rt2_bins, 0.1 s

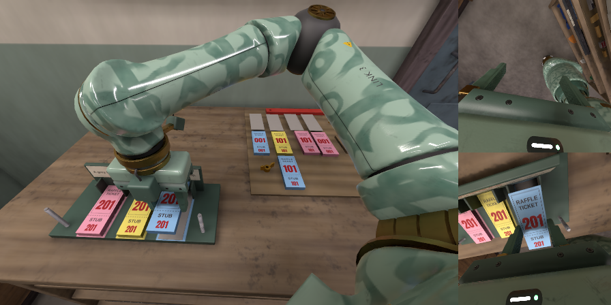R 420 -68 86, 0 -1 -100, -64 -76 1, 49. L 320 404 58, 0 0 -100, 0 -100 0, 110. Base. Head -37 41. Camera 200 -50 385, 60 -45 -66, -60 -80 0

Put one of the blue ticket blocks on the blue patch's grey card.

0 132 126 126 129 127 130 155 128 128 128 128 128 128 0 128 128 128 128 128
